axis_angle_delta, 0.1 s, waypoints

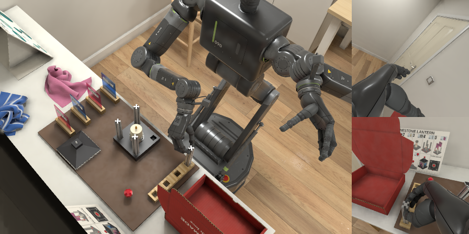R 401 137 945, 0 55 -84, 100 1 0, 12, tips 15 32 124, 24 59 125, 6 58 125, -10 40 61, -20 37 57. L 366 461 1373, 98 11 -19, 12 -99 4, 96, tips 15 12 123, 21 -106 124, 4 -106 125, -13 -107 122, -28 -104 102. Base. Camera 969 537 2205, -42 -35 -84, -70 71 5

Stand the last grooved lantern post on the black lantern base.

right position: 0.0 0.0 1.3; rotation: 0.16 0.00 0.99 0.5; gripper: 0.0; thumb: 0.1 1.5 -0.5; index: -0.2 -0.9 -0.3; middle: 0.0 -0.7 -0.3; ring: 0.0 0.0 0.0; little: 0.1 0.0 0.0
left position: 0.0 0.0 0.0; rotation: 0.89 0.44 -0.10 0.2
base: 0.0 0.0 0.0
